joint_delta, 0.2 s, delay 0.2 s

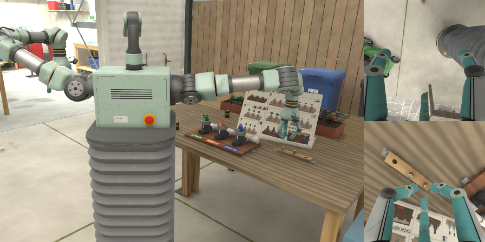R joints 42 103 -65 80 -99 83 78, 243 -710 102, 0 1 -100, 59 81 0, 30, tips 0 -23 146, 20 11 146, -20 11 146. L joints -10 116 26 120 -95 107 -86, 334 385 313, 0 0 -100, 0 -100 0, 142, tips 0 82 147, 71 -41 147, -71 -41 147. Torso joints 402. Base. Camera -1133 -149 644, 95 -3 -32, -3 -100 2

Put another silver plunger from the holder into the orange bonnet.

R496458428378567435416501t500500500i500500500m500500500 L500500499500499500499500 B500500500
